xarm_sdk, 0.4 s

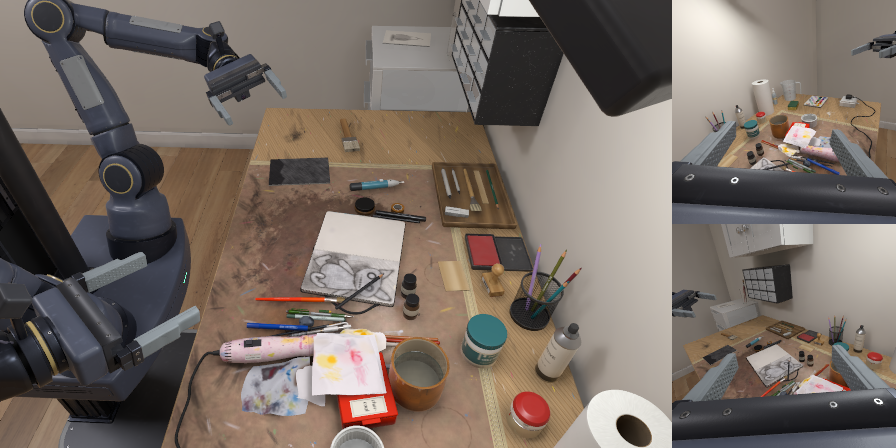R 340 -293 388, 65 74 -16, 75 -66 -2, 110. L 371 182 378, 55 -82 -16, -83 -52 -22, 110. Camera 568 -639 830, -3 73 -68, 100 4 0
right.set_servo_cartesian([339.6, -293.1, 388.3, -171.2, -80.9, 39.8])
right.set_gripper_position(850)
left.set_servo_cartesian([370.8, 181.9, 377.8, -126.9, -74.2, -110.1])
left.set_gripper_position(850)

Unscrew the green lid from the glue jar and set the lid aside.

right.set_servo_cartesian([428.1, -276.5, 355.2, -164.3, -75.7, 26.4])
right.set_gripper_position(819)
left.set_servo_cartesian([381.9, 167.7, 366.1, -126.5, -61.1, -112.8])
